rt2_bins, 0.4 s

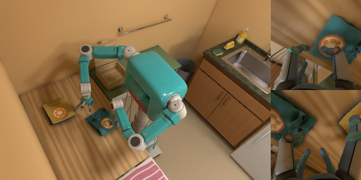R 425 -199 106, 0 0 -100, 5 -100 0, 54, tips 0 -45 123, 95 0 109, 0 23 123, -30 0 123. L 300 15 93, 0 0 -100, 99 -12 0, 55, tips 0 25 124, 30 0 123, 0 -44 124, -97 0 107. Base. Camera 741 643 1374, -44 -49 -76, -83 54 14

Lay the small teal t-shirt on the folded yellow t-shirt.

0 128 128 128 128 128 128 145 128 128 128 128 128 128 128 128 128 128 128 128 128 129 128 128 128 129 157 128 128 128 128 128 128 128 136 128 128 128 128 128 128 128
